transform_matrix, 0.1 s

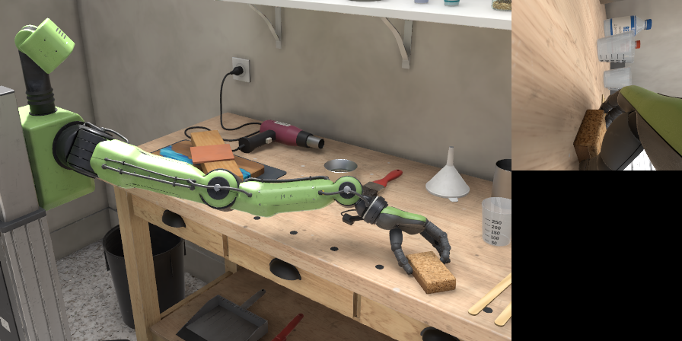R 376 -901 20, -37 -67 -64, 82 -56 12, 65, tips 16 13 124, 21 100 124, 3 85 126, -12 89 122. Camera -652 -1380 739, 67 62 -41, 67 -74 -4
matrix: 0.444 0.816 -0.370 0.376 0.479 -0.565 -0.672 -0.901 -0.758 0.121 -0.641 0.020; gripper: 0.065; thumb: 0.016 0.013 0.124; index: 0.021 0.100 0.124; middle: 0.003 0.085 0.126; ring: -0.012 0.089 0.122

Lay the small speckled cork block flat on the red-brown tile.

matrix: 0.444 0.816 -0.371 0.376 0.478 -0.566 -0.672 -0.901 -0.758 0.121 -0.641 0.024; gripper: 0.048; thumb: 0.015 0.035 0.121; index: 0.021 0.097 0.125; middle: 0.005 0.063 0.122; ring: -0.012 0.086 0.121
